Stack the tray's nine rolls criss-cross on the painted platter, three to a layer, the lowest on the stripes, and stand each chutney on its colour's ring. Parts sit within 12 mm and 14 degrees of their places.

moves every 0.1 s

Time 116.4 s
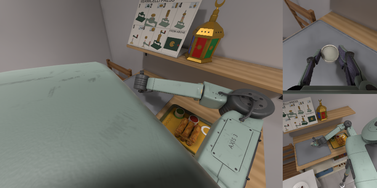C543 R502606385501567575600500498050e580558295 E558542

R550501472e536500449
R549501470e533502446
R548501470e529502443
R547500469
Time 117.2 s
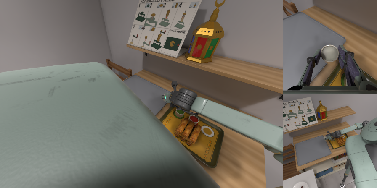C543 R543606357502567575600500498050e602561243 E558542

R542501463e498503431
R541501463
R539500462
R539500462
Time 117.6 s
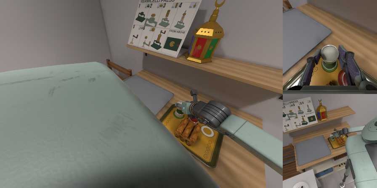C543 R561606341502567575600500498050e599564213 E558542

R540500460
R538501461
R539501460
R539504461
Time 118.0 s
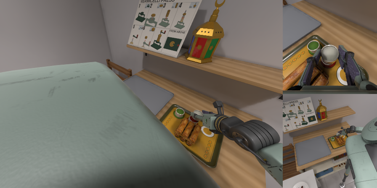C543 R579607323502567575600500498050e587568187 E558542

R536507464
R526512474
R515515485
R507510493
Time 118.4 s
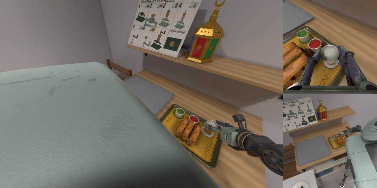C543 R590611311501566575600500498050e578576176 E558542

R502503498
R500500500
hold
R500501500
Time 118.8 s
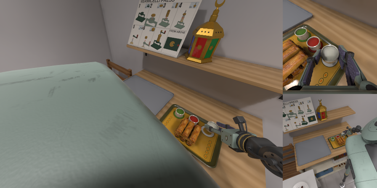C543 R591612310502567574600500498050e578577175 E558542

R500508501
R500515501
R500516501
R499512501500501500510
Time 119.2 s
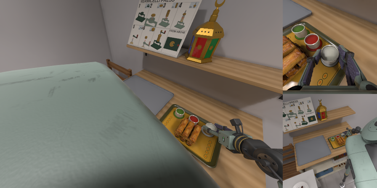C543 R591618311502567574600500498050e578579176 E558542

R499506501500501500509
hold
hold
hold
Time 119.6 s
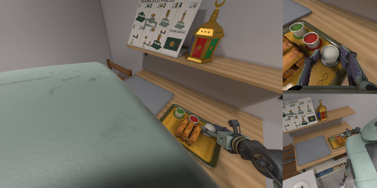C543 R591619311502567574600500497059e578580176 E558542

hold
R500494499
R500486498
R500475496
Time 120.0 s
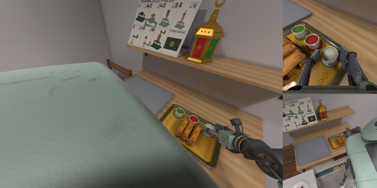C543 R591615310502567574600500497059e578578175 E558542

R500466493500500500540
R500462486500500500540
R500462481500499501540
R500464477500499501540
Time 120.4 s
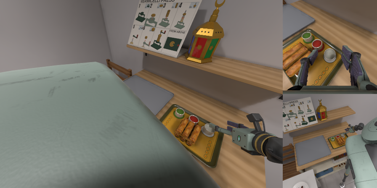C543 R591598304502567574600500497076e574573172 E558542

R499469476500500500540
R499477481500500500540
R499485487
R500493494
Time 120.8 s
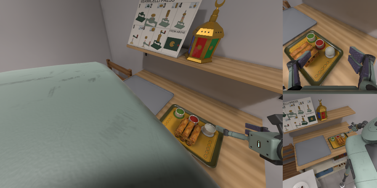C543 R590589296502567574600500497111e568572167 E558542

hold
hold
hold
hold
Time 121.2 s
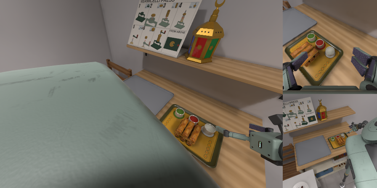C543 R590589296502567574600501497120e567572166 E558542

hold
hold
hold
hold
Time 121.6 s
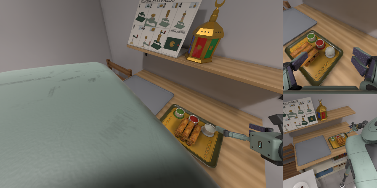C543 R590589296502567574600501497120e567572166 E558542

hold
hold
hold
hold
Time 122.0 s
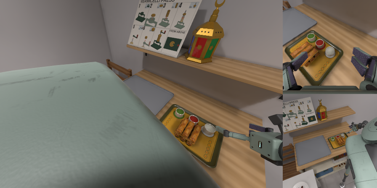C543 R590589296502567574600501497120e567572166 E558542

done
